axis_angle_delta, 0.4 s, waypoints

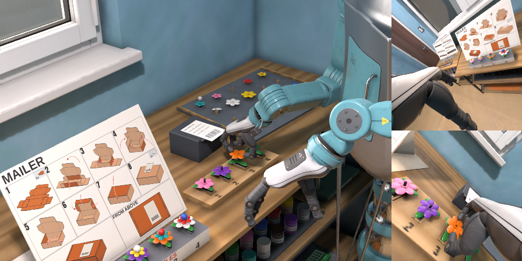R 377 -211 52, 0 0 -100, 68 -73 0, 21, tips 17 21 107, 17 71 108, 7 44 65. L 408 387 293, 0 1 -100, -99 12 0, 96, tips 15 12 123, 21 -106 124, 4 -106 125. Base. Camera 654 1257 971, -9 -87 -49, -99 13 -4

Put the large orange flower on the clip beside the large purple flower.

right position: 0.0 0.0 -1.0; rotation: 0.17 0.38 -0.91 0.5; gripper: 0.6; thumb: 0.0 0.1 0.0; index: 0.1 -0.5 -0.2; middle: 0.0 0.0 0.0
left position: 0.1 0.1 0.0; rotation: -0.94 -0.33 -0.05 0.5
base: 0.0 0.0 0.0
